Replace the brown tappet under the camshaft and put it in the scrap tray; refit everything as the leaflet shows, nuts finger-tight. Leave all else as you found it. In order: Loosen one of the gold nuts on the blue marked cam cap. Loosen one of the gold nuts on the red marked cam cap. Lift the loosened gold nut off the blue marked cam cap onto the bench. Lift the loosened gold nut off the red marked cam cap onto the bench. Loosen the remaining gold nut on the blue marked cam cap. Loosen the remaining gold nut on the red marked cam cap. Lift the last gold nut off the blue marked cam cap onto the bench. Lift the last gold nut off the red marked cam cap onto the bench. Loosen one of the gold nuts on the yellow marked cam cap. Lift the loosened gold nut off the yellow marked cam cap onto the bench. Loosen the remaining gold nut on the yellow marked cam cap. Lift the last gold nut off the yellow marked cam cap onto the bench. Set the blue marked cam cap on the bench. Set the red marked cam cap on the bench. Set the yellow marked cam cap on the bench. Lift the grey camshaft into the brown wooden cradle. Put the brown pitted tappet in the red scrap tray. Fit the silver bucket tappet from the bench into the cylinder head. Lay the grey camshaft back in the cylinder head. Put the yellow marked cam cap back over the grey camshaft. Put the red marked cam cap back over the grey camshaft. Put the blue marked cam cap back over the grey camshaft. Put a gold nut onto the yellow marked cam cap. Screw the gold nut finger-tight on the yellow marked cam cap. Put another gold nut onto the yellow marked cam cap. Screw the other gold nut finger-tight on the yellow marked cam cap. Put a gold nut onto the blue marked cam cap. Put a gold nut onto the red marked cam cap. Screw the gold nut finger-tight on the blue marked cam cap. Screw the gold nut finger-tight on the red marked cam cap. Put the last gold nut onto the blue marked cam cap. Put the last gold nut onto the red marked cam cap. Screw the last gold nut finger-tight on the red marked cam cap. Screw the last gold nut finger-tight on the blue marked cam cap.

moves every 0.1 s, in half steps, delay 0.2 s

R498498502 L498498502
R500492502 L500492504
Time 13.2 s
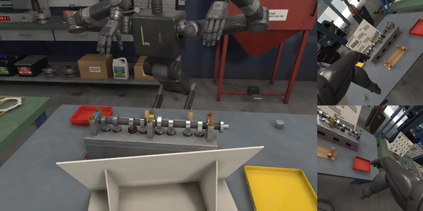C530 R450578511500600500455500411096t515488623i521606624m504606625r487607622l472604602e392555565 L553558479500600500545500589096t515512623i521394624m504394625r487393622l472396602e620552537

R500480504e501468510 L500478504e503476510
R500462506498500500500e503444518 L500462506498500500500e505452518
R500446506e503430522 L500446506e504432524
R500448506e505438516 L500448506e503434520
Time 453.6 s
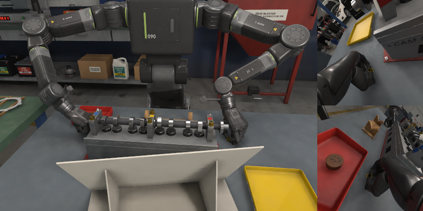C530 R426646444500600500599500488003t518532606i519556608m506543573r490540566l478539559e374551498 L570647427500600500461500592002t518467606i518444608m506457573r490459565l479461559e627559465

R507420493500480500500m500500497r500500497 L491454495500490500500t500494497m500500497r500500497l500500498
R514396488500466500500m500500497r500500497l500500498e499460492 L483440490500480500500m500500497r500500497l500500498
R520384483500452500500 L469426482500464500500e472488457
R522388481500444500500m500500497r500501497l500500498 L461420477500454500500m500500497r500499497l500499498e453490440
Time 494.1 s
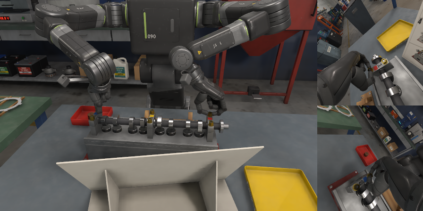C530 R447606424500600500461500592002t518534606i518558608m507544571r490541562l479539557e411534454 L544606413500600500401500512002t518466606i519442608m506456571r490460563l479460557e588530434

R502500500500578500500e478510513 L502498500500576500500m500500497l500500498e528480514
R502500500500596500500m500500497r499501497l500501498 L502498500500596500500i504518488m500500497r500500497l500499498
R502500498500608500500e452506533 L502498498500608500500e561478532
R500500498500610500500m500500497l500501498 L502500498500610500500m500500497r500499498l500499498
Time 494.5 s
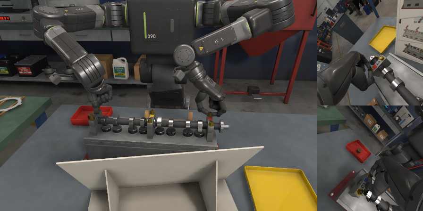C530 R447606424500600500498500600002t518534606i518558608m506544567r491541559l479540554e408535455 L544606412500600501412500548001t517466606i518442608m506456567r490460560l479460554e591528435

R500500498500612500500 L500500498500610500500
R500500498500610500500m500501498r500501499e432500562 L500500498500610500500e598514563
R498500498498608500500 L498500498500610500500m500499499r499499499l500499499e601532573
R498500498498610500500 L498500500500610502500
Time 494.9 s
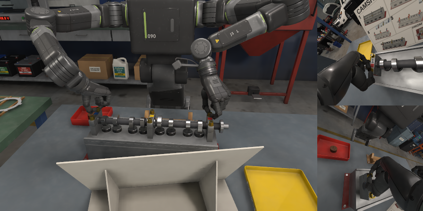C530 R447606423500600500567500574002t518534606i518558608m506544564r490541557l478541552e397537463 L545606412500600501469500595001t517466606i518442608m506456564r491459557l478459552e606525443

R498500498500604498500e441488573 L498500500500604502500
R496500499500598498500 L498500500500598500500r500499499
R496498499500584500500 L496500503500586500500
R498498498500572500500 L496500503500572502500
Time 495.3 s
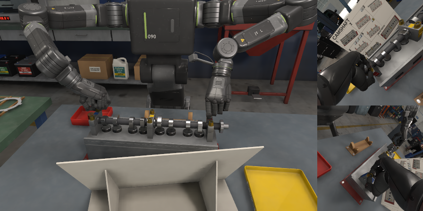C530 R447606423500600500599500511002t518534606i518558608m507545563r490542557l478541552e385535477 L545606411501600500540499592002t517466606i518442608m506455563r490458557l478458551e623529457

R498498498498560500500e484474532 L498500502500560502500e499488504
R496498501498556500500 L498500502500556500500
R496500501500554500500 L498500502500556500500e499512496
R496500499500554500500 L498500502500554500500e503534495
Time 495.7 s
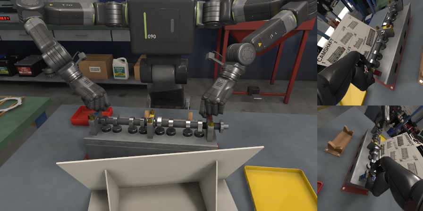C530 R447606423500600500593500464002t518534606i518558609m507545563r490542557l478541552e380531486 L544606411500600500578500563002t517466606i518442608m506455563r490458556l478458551e625526461

R496500501500554502500e506458503 L498500502500554500500
R496500501500554502500e501480506 L498500502500554500500
R496500503502556500500e491514511 L496498503500558500500
R496500503502562500500e484546514 L496498503500562500500
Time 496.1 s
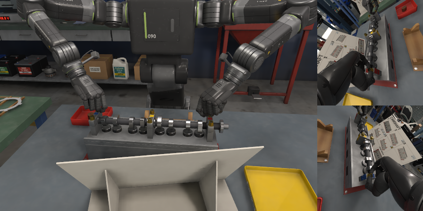C530 R446606423500600500573500432002t518534606i518558609m507545563r490542557l478541552e380524488 L544606411500600500595500530002t517466606i518442608m506455563r490458556l478458551e625530460

R496500503500568500500e487562508 L497498505500568500500
R496500503498574500500e492564497 L499498504500574500500
R496500503500590500500 L499500504498590500500
R497500505500604500500 L497500505498602500500
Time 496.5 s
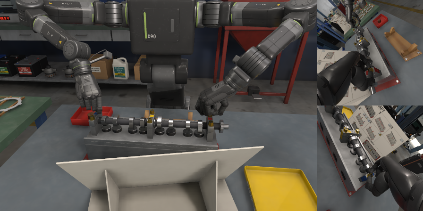C530 R446606423500600501539501408002t518534606i518558609m507545563r490542557l478541552e377530490 L544606411500600500599500488002t517466606i518442608m506455563r490458556l478458551e622534455

R497500505500610502500 L499500504500610500500
R497500505500608502500 L499500506500606498500e422504444
R499500504500598500500e561506417 L499498506500598498500
R499500504500586500500 L501498506500586498500
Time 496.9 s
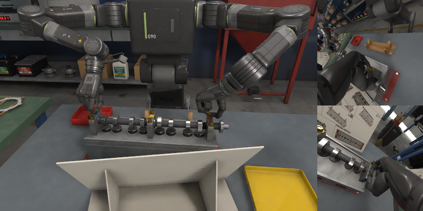C530 R446606423500600500471500404002t518534606i518558609m507545563r490542557l478541552e381537482 L543606411499600500568501427002t517466606i518442608m506455563r490458556l478458551e611538445

R499500504500576500500e553506442 L501498506500576498500
R497500506502570500500 L501498504498568500500
R499500506502568500500e541504460 L501498504498566500500
R497500506504566499500e545486461 L503500504498566498500
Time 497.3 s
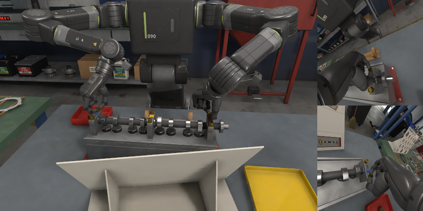C530 R446606423500600499424499435002t515534606i519558609m507545563r490542557l478541552e392539468 L543606412500600500518501402002t518466606i518442608m506455563r490458556l478458551e598538437

R497500508504560499500e544468466 L503500504500560498500
R497500508502550502500e537468473 L505500503500548498500
R497500510502530502500e522480485 L504500501498528498500
Rt510519489m500500499r500501499l500501499e507492495
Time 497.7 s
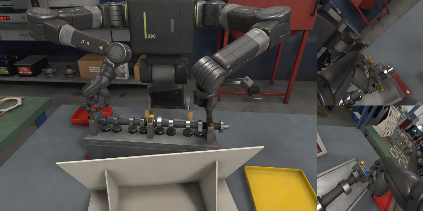C530 R446606423500600499404500472002t511534607i519558609m507545563r490542557l478541552e401537460 L543606412499600501476501403003t521466607i518442609m506455563r490458556l478458551e591537434

hold
hold
Rt507517490i502484489 Lt499484491i504517489r500499500
Rt503508496i501492496 L504498501498498500500t499493496i502508495
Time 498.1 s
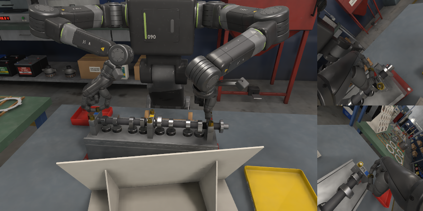C530 R446606423499600499402499480003t514533607i519557609m507545563r490543556l478542551e404534458 L543606412500600501467501406003t521466606i518442609m506455563r490458556l478458551e589537433

Rt499500500i499500500 Lt500501500i500501500r500501500
Rt498499500i499502500 Lt500501500i500499500r500501500
Rt498498500i499503500 L500498502t500502500i499498500
R497498506t499497500i500503500 L498496502t500503500i500497500
R498482502t500495501i500504500e500476502 L498482502t500504500i499496500e498484500
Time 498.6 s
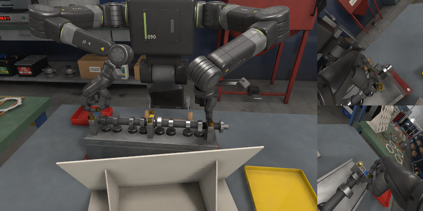C530 R446606423499600500402499480003t514533607i519558609m507545562r490543556l478542551e404534458 L543606412500600501468501405003t520467606i518442609m506455563r490458556l478458551e590537434

R500462500t502491500i499510499m500499505r500498504l500500503e503456504 L500466502t498510500i499490499m500501505r500500503l501502502
R496448503500488498500t502488500i498514499m500498507r500499504l501498505e490448516 L505450503500492500500t496513501i498486499m500500506r500501504l500501503
R489446508500474498500t501486503i497517501m500499509r500498507l501497505e478456527 L511446509500480500500t495514504i498483501m500499507r500501507l501502506
R477448511500454500500t499485511i497517510l501498505 L518448514500462500500t496515512i498483511m500500506r500501506
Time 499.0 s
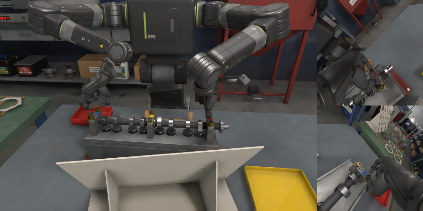C530 R446603424499600500402499481012t513527608i519564609m507545563r490542556l478542551e404530459 L543603412500600500468500405012t520473607i517436609m506456564r490458557l478459552e590535434

R469452512500436500500t500486515i498513515m500500505r500500504l500500503 L525454519500446500500t498514515i499486515m500501505l500500503
R459456514500420500500t501492511r500500502l500500503 L536460523500430500500t500509512l500500502
R456456516500412500500t501495506i500504506r500500502 L542460527500420500500t500504505i500497505m500500502r500500502l500500502e588488553
R456454518500410500500 L545458530500414500500e596484568
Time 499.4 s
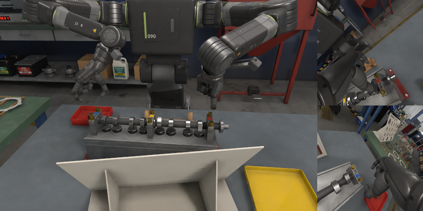C530 R442593425500600500411500454040t514509618i515585618m507543572r490541563l479539557e396522467 L546594414500600500490500400041t515491618i515414619m506456572r490460564l479460557e597531437

R458454520500410500500r500500502 L545456530500414502500t500500501
R463458527500416500500 L545458530500412502500t500501500
R469462537498422500500 L544458528500414500500
R477466552498428500500 L544460526502418500500e578502594
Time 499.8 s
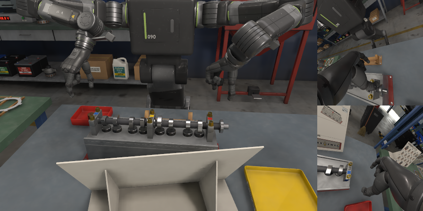C530 R433585428500600501453501412047t515505624i515589624m507543574r490541565l478539559e378523491 L555586420500600499545499411046t515495623i515411624m506456574r490460566l479461559e615528450

R482468563500434500500 L542462525500424500500e565502592
R488474560500448500500 L533470520500440502500
R490482548500462500500 L522480515500456500500
R495490525500478500500 L511490507502478500500
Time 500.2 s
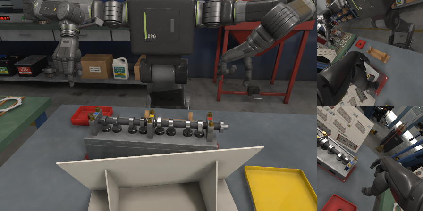C530 R429579436500600500496500400047t515504624i515590624m507543574r490541566l478539559e370531516 L562579424500600500583500444047t515496623i515411624m506456574r490460566l479461559e631529468

hold
L499500496
L499500496500500500500
hold
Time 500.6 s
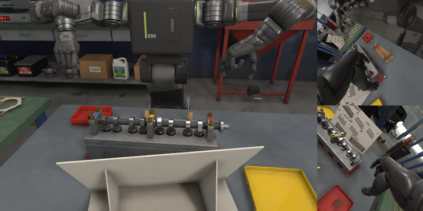C530 R427575444500600499520499402047t515504624i515590624m507543574r490541566l478539559e369536526 L566575427500600500595500468047t515496623i515411624m506456574r490460566l479461559e635531476

hold
L500498502
hold
hold
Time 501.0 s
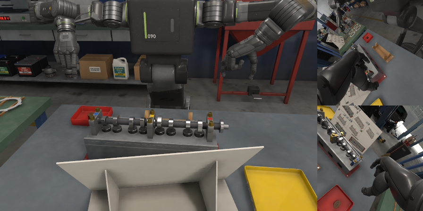C530 R427576444500600500519500402047t515504624i515590624m507543574r490541566l478539559e369536526 L566576427500600500595500468047t515496623i515411624m506456574r490460566l479461559e635531476

hold
hold
hold
hold
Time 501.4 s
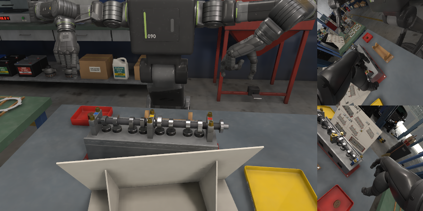C530 R427576444500600500519500402047t515504624i515590624m507543574r490541566l478539559e369536526 L566575427500600500595500468047t515496623i515411624m506456574r490460566l479461559e635531476

hold
hold
hold
hold
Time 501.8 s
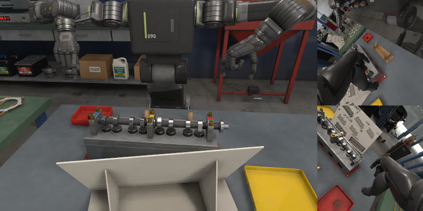C530 R427576444500600500519500402047t515504624i515590624m507543574r490541566l478539559e369536526 L566575427500600500595500468047t515496623i515411624m506456574r490460566l479461559e635531476

done
